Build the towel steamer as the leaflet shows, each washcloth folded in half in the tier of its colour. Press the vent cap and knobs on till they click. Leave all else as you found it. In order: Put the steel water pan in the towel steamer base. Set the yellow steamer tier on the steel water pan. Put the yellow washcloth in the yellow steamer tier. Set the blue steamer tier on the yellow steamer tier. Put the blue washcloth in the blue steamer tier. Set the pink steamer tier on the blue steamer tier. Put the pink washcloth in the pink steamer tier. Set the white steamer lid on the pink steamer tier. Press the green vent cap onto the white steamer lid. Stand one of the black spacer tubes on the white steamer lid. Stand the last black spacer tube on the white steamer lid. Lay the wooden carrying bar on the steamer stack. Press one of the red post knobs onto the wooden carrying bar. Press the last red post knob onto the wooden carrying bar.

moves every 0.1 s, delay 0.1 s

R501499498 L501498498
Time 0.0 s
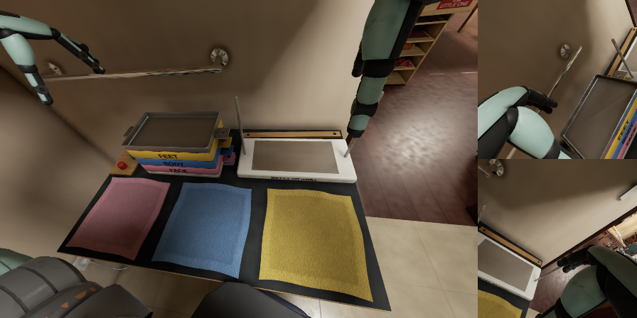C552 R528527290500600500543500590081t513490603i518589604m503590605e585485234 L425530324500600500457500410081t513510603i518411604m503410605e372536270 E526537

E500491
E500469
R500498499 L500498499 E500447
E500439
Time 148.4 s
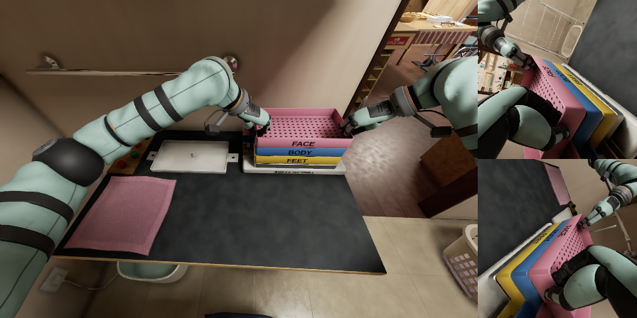C548 R575579342501593535400500505000t512535604i518544605m504544605e615567265 L512579345502593536400500505000t513463603i517454604m506454604e426557299 E503532

R500498500 Li498523487m498515491
hold
Rm502485491 L498499498
Rm503484490 Lm500514492
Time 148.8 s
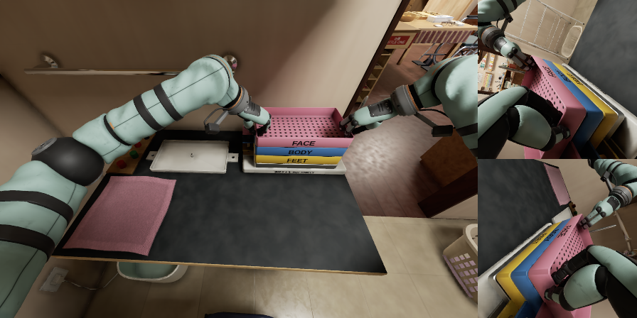C549 R575579342502594535400500505000t512535604i518544605m501544605e615567265 L512579345502593536400500505000t514463603i518454604m504454604e426556299 E503532

hold
R499498499m501486492 L499498499m501513492
Lm502512493
Lt504470482i498522487m503511494
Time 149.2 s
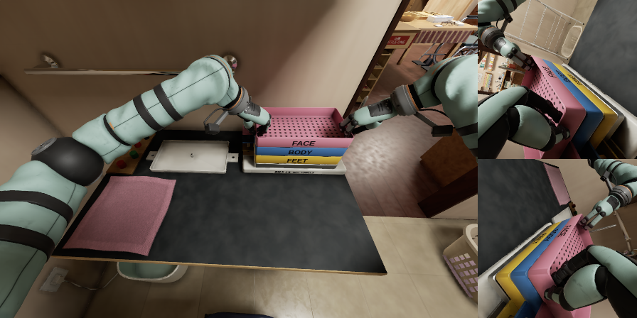C549 R575579342502594535400500505000t512535604i518544605m504544605e615567265 L512579345502594535400500505000t513464603i518455604m501454604e426556299 E503532

hold
Rt504527486i498480489m501490495 Lt503476487i498517491m502508496
Rt501510496i499493497m500496498 Lt500492497i500506498m498504499
Rt500499500i500501500m500501500 Lt499501500i500499500m497500500
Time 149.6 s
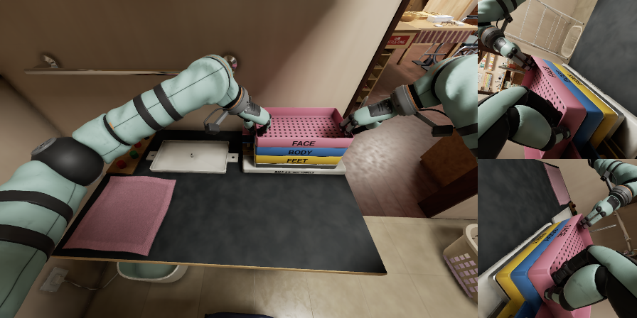C549 R575579342502594535400500505000t512535604i518544605m504545605e615566264 L512579345501593535400500505000t514464603i518454604m504454604e426556299 E503532

Rt500499500i500501500 Lt499501500m498499500
Rt500498500i500502500m500502500 Lt500502500i500498500m499498499
Rt500498500i500502500m500502500 L499499499t500502500i500498500m499498499
Rt500495500i500506500m500506500 Lt500506500i500495500m499496500
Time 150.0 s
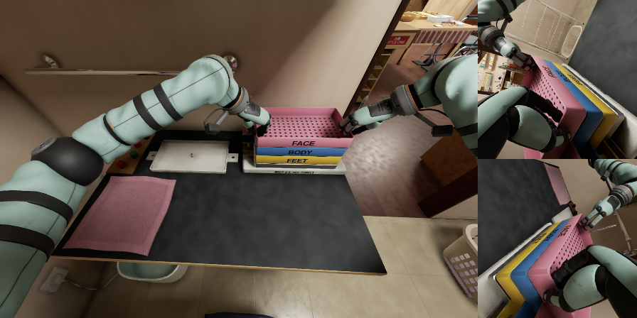C549 R575579342502594535400500505002t512532604i518546606m503547606e615566265 L512579345501593536400500505002t513466604i518452605m501452605e426556299 E503532

Rt500494500i500506499m500506499 Lt500506500i500495500m501496500
Lt500506501m502497501
Ri500502500m500502500 Li500499501
Lm502499501
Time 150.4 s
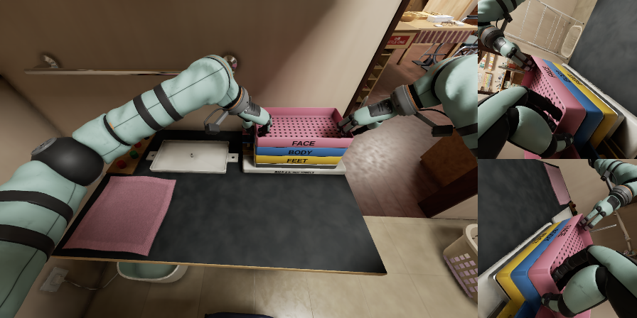C549 R575579342502594535400500505013t512527604i518552605m503553605e615566264 L512579345501593536400500505012t513472604i518447605m502448605e426556299 E503532

hold
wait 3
R498498498
R497498498
hold
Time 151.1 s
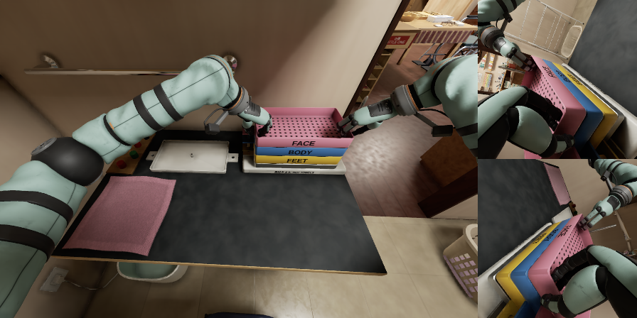C549 R575579342502594535400500505014t512526604i518552605m503553605e615566264 L512579345501593536400500505014t513474605i518448606m503447606e426556299 E503532

hold
hold
R500491498499500500500t500494501i500506500m500506500 L498491498499500500500t500505500i500495500m500496500
R499483497497500500500t500488501i500512500m500511500 L497483497497500500500t500510500i500490500m500490500
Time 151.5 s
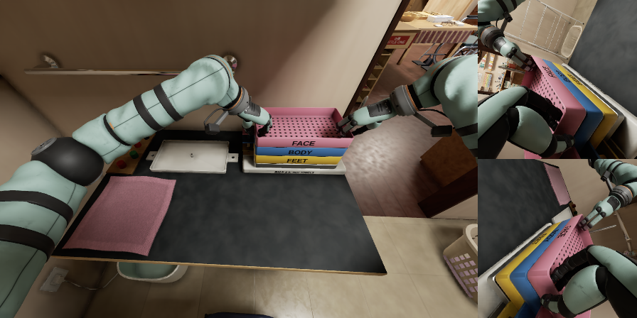C549 R574579342502594535400500505014t512526604i518552605m503553605e615566264 L512579345501594535400500505014t513474605i518448606m503447606e426556299 E503532

R493477492495503501500t501488500i500512500m500512500 L492477492495498499500t500512500i500488500m500488500
R486476486494508502500 L487476487493494498500
R478483480495512503500i500504500 L481483481494490497500
R473492477496514504500t500498500 L477493477495486496500
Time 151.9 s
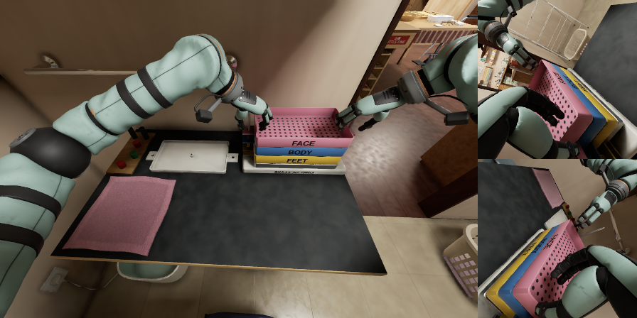C549 R571570337502596528401499513038t513514604i518564605m503565606e616560265 L508570341501596528400502498037t513485605i518436606m503436606e424551299 E503532

R471497476496514505500 L476498476495485496500
R470499476496515504500 L475499477495485497500t500501500
R469500477496515504500 L474500478495485497500
R468501478496514504500 L473501480495486497500
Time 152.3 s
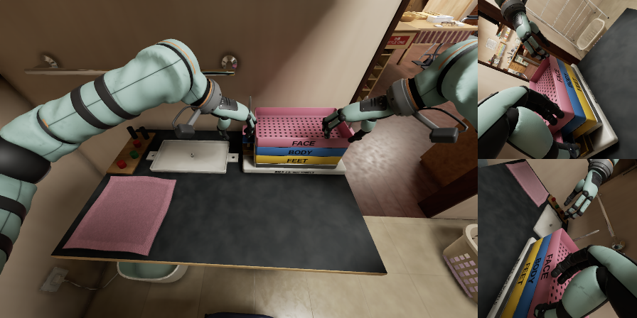C549 R558569327503598522407495536040t513513605i518565605m503566606e620559261 L497570331501598522403506476039t513486605i518435606m503435606e410549294 E503532

R467503482497513504500 L473503483496487498500
R466505485497513503500e491503512 L472505485497487498500
R465507488497512502500e487505516 L471508489497488498500
R464509491498512502500 L471510491497489499500
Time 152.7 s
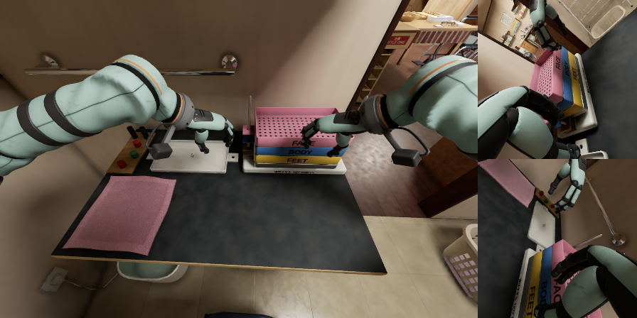C549 R544572320502599517416493554040t513513605i518565605m503566606e619558263 L485572324501599517411508456039t513487605i518435606m503435606e397547287 E503532

R464509492498511502500 L471510492498489500500
R464510491498511502500 L471510492498489500500
R465510492498511502500 L471509492498489499500
R465509492498511501500 L471510492498489499500
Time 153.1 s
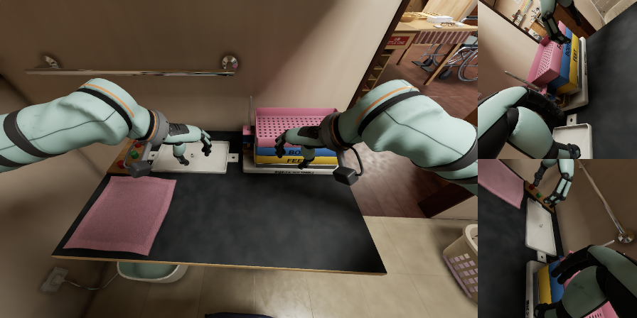C549 R528577317502599513427493568040t513513605i518565605m503566606e611559272 L472577321499599514419508441039t513487605i518435606m503435606e387547278 E503532

R465509492499512501500 L471510492498489500500
R465510492499512502500e467505522 L472509493498489499500
R465510491498511502500e465506520 L472509493498490499500
R465509492498511502500 L472510492498490500500
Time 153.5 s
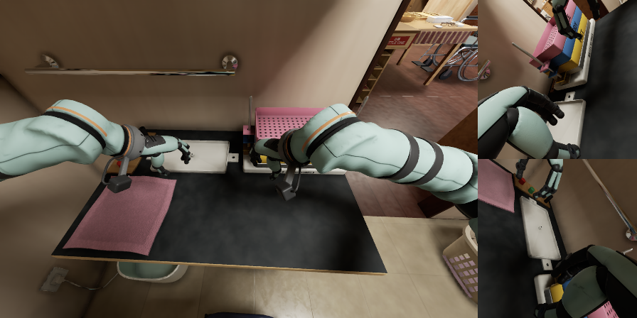C549 R513582314503599510440494580040t513513605i518565605m503566606e599559282 L460582318499599511430507429039t513487605i518435606m503435606e378544266 E503532

R466509492499511501500 L471510492498489500500
R466510491499511501500 L471510492498489499500
R465509491498511502500 L471510492498489499500
R466510492498512502500 L472510492498489500500
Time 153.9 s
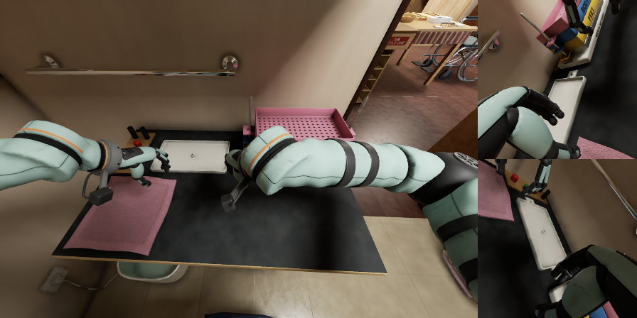C549 R497587311503600507454495589040t513513605i518565605m503566606e582559290 L447587315499600508443506418039t513487605i518435606m503435606e372539254 E503532

R466510492499512502500 L472509492498489500500
R466509492499511502500 L473509492498489499500
R466509492498511502500 L472510492498489499500
R466509492498511502500 L472510492498489500500
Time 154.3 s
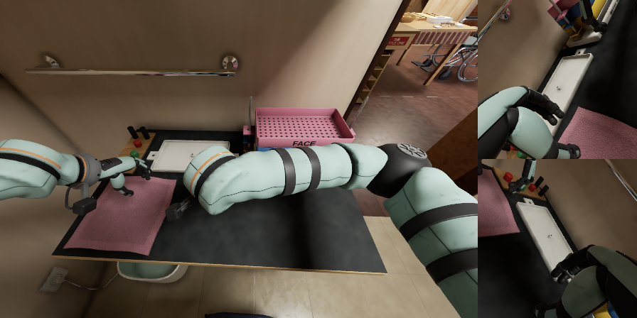C549 R482592308502600504471497596040t513513605i518565605m503566606e564558293 L435592312500600504458504409039t513487605i518435606m503435606e370530243 E503532

R466510491499511501500 L472510492498489500500
R468510491499511501500e460504494 L473510492498490499500
R471513491499510502500 L475513491498491499500
R475518492499508502500 L479518491498492500500
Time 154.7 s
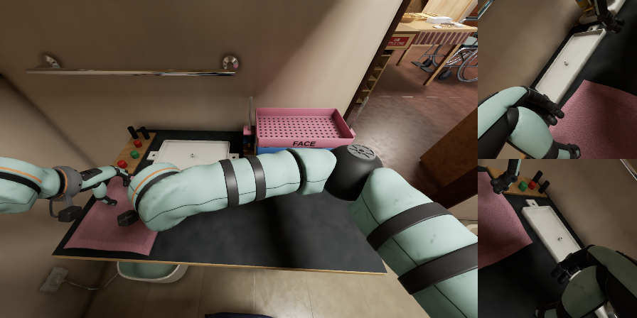C549 R467597305501600501488499599040t513513605i518565605m503566606e546557293 L422598309501600501473501404039t513487605i518435606m503435606e372522236 E503532

R486519494 L489519494499495500500
R496516495500501501500 L497516496
R501509497 L501508497
hold
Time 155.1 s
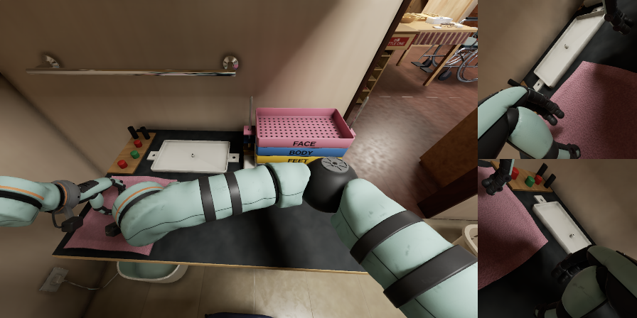C549 R461605303500600500493500600040t513513605i518565605m503566606e537561290 L418606307501600500478500402039t513487605i518435606m503435606e372522235 E503532

hold
R501498498
L501499499
hold
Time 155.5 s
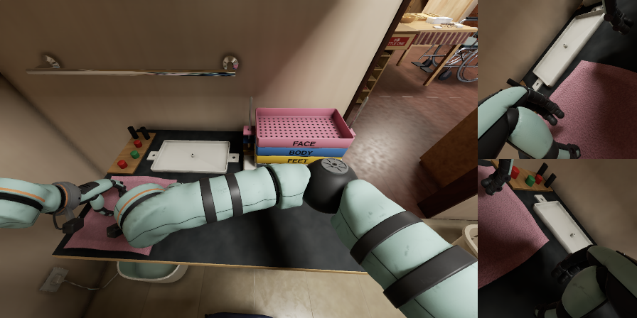C549 R461606303500600500493499600040t513513605i518565605m503566606e538562290 L418606307501600500478500402039t513487605i518435606m503435606e371523236 E503532

R502498499
R503498499
hold
hold
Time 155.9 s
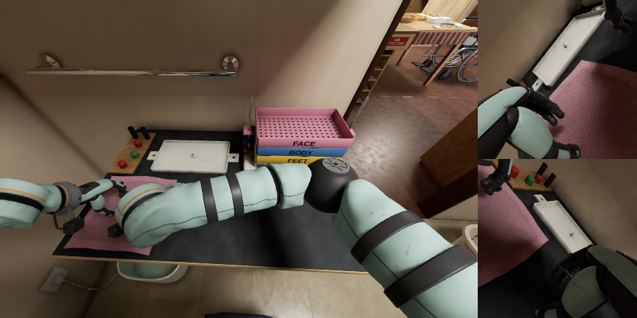C549 R462606303500600500493500600040t513513605i518565605m503566606e538562290 L418606307501600500478500402039t513487605i518435606m503435606e371523236 E503532

hold
B500504500
B500517500
B500532500
B500540500
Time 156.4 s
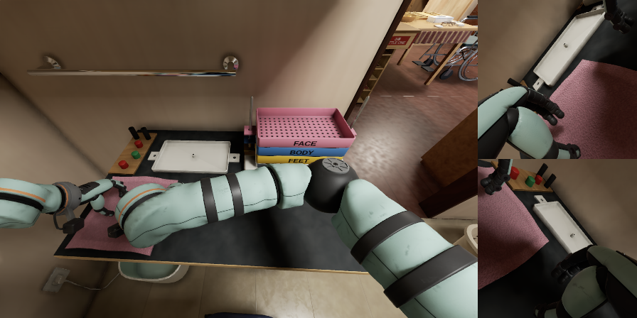C548 R461605303499600500493499600040t513513605i518565605m503566606e535562290 L417605307500600500478500402039t513487605i518435606m503435606e369523236 E503532

B500539500
B500528500
B500512500
R509497499
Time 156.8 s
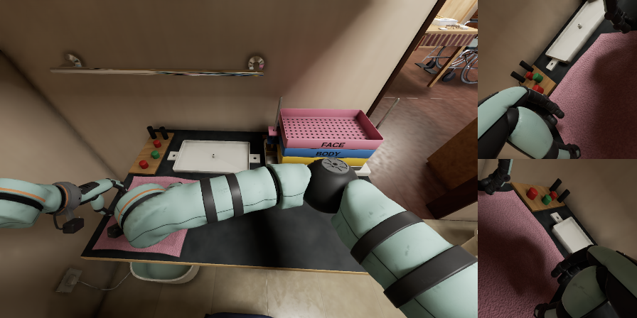C549 R463606303501600500493500600040t513513605i518565605m503566606e541562290 L419607307502600500478500402039t513487605i518435606m503435606e374523236 E503532

hold
hold
hold
hold
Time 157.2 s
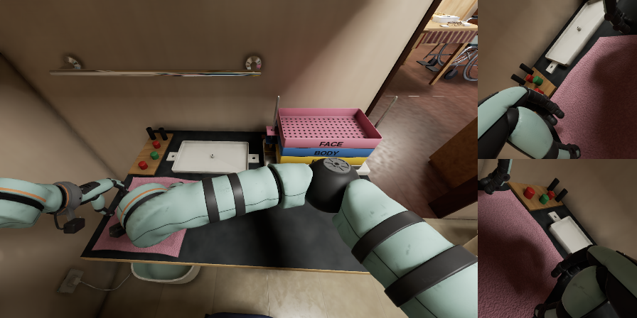C548 R462606303499600500493500600040t513513605i518565605m503566606e537562290 L418606307500600500478500402039t513487605i518435606m503435606e370523236 E503532

hold
hold
hold
hold
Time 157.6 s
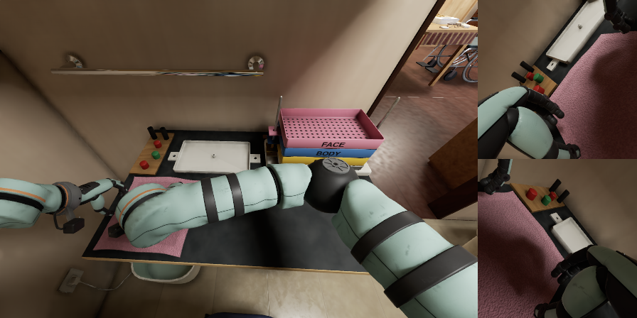C549 R462606303500600500493500600040t513513605i518565605m503566606e538562290 L418606307501600500478500402039t513487605i518435606m503435606e371523236 E503532

R500504499 L501504499
R499509500 L502509499
R499510500 L502510499
R500509500500501500500 L502509499500500501500
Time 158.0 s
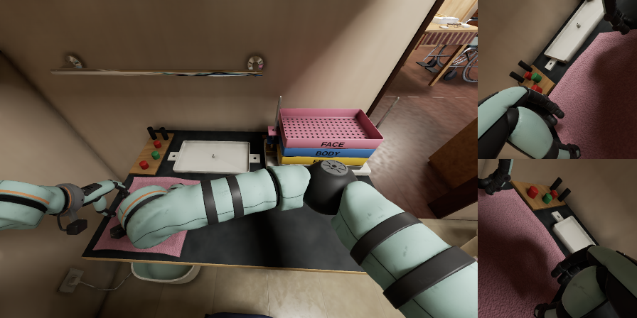C549 R462608303500600500493500600040t513513605i518565605m503566606e538564290 L418608307501600500478500402039t513487605i518435606m503435606e371525237 E503532

R501505499
R501501499500500500500
L501499498
L501499499
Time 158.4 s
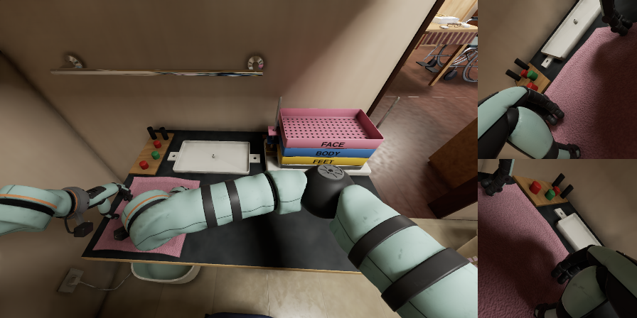C549 R461611303500600500494500600040t513513605i518565605m503566606e538565289 L418611307500600500478500402039t513487605i518435606m503435606e370527238 E503532

L501499499
R501501499 L501501499
R501504499 L501504499
R500504498 L500506499
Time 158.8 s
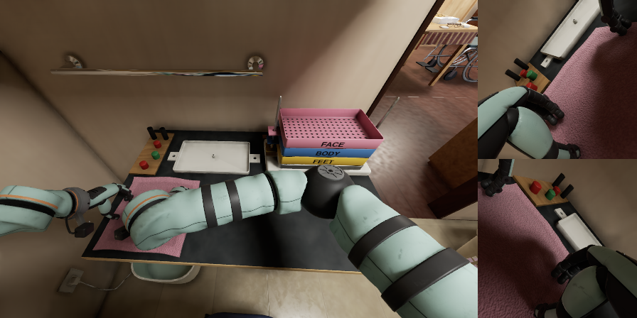C549 R461612303500600500494500600040t513513605i518565605m503566606e538566289 L419612307500600500478500402039t513487605i518435606m503435606e370528238 E503532

R500502499 L501506499
R501500499 L501504499
hold
L500501499i500499499
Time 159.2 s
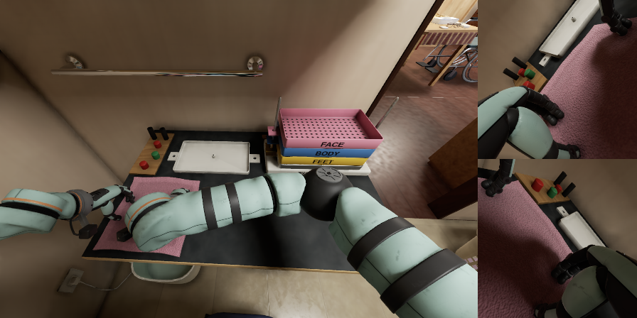C548 R461613304500600500494500600040t513513605i518565605m503566605e537567289 L418614307500600500478500402039t512487605i518435606m503435605e369530240 E503532

R501500500
hold
R501500499 Lm500499500
Li499499500
hold
L500500499i499499501
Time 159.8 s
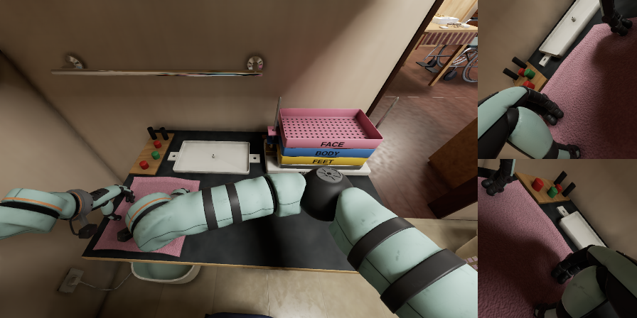C548 R461614304500600500494500600040t513513605i518565605m503566605e537567289 L418614307500600500478500402039t512487605i517435605m503435605e370530239 E503532

Lm501499501
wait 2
Rt500505500i500495500m500495500 Lt500495500i500505500m500505500
hold
Ri500495500m500495500 L501501499i501506500
R500501499t500505500i500494500m500494500 Lt500495500i500506500m500505500
Rt500505500i500494500m500494500 Lt500494500i500506500m500505500
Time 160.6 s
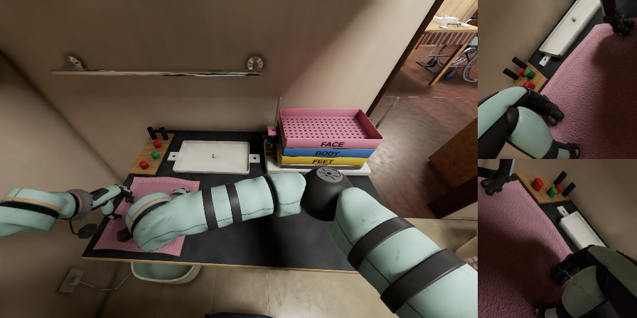C548 R461614303500600500494500600036t513514605i518562606m503563606e537567289 L418614307500600500478500402036t512485605i517436606m503436605e370530239 E503532

R501500499t500506500i500494500 L500501498i500507500m500506500
Ri500493499m500493499 Lt500493499i500508499
Rt500507499i500493499m500493499 L500501498t500493499i500509499m500502499
Rt500507499i500493499 Lt500493499i500509499
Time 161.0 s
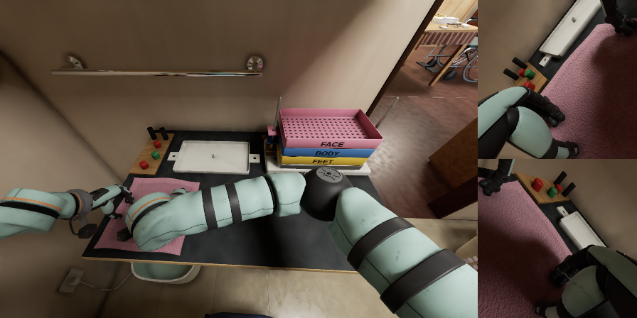C548 R461614304500600500494500600030t513516605i518558606m503559606e537567289 L418613307500600500478500402031t512483605i517440606m503439606e369530239 E503532

Rt500502500i500494500m500494500
Ri500495500m500495500 Lt501495500i500503499
Rt500501500i500495500m500494500
Ri500494499m500498499 Lt500495500
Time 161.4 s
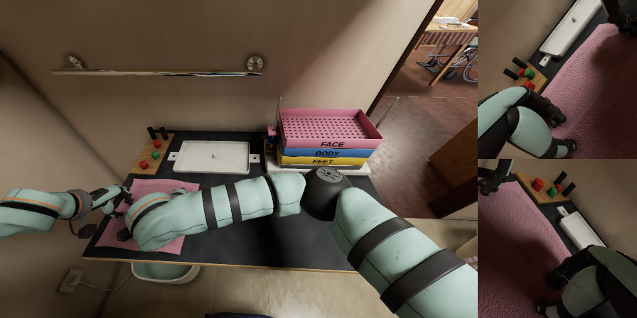C548 R461614304500600500494500600023t513517605i518552606m503554606e537567289 L418613307500600500478500402025t512479605i518443606m503439605e370529239 E503532

Ri500494500 Lt500494499
Ri500495500 Lt500494499i500502499m500500501
Ri500495500 Lt501494499i500505499m500501500
Ri500493499 Lt502484495i500511497m500505499
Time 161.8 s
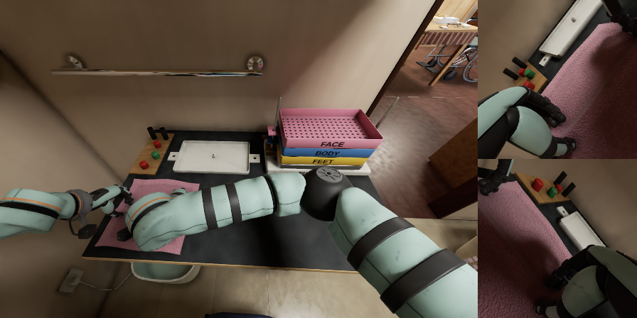C548 R461614304500600500494500600021t513517605i518547606m503554606e537567289 L418614307500600500478500402024t512477605i518442606m503439605e370529239 E503532

Ri500493498 Lt503476491i499518495m500508498
Rt500504499 L500501499t503474489i499517494m500509497
R501501498t501515497i499492497m500496499 Lt502483492i500512495m500508497
Rt502525493i498488494m500493497 Lm500506498
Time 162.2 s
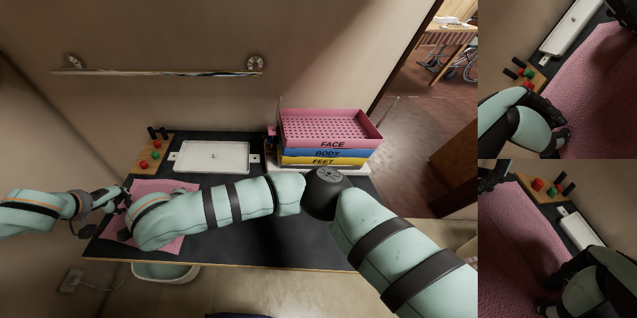C549 R461614304500600500494500600018t513517605i518542605m504553605e537567289 L419614307500600500478500402005t514465602i517451604m503443604e370530239 E503532

Rt503531489i497484491m500491496 L500500499t502483492i500513495
Ri498485492m500492497 L501501499m500503500
Lt501483492
Rt503524491i498484492 Lt501482492i498514495m500503500
